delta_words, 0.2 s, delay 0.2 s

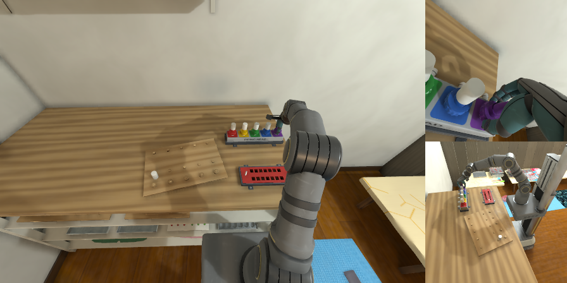R 323 518 584, -1 100 -2, 38 2 93, 27, tips 11 19 104, 20 58 105, 6 58 105. Base. Camera 583, 0 72 70, 100 0 0

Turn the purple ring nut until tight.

R left 1 near 1 cw 56 tipright 1 close 15t504519495i499490497m499489496 B500500500
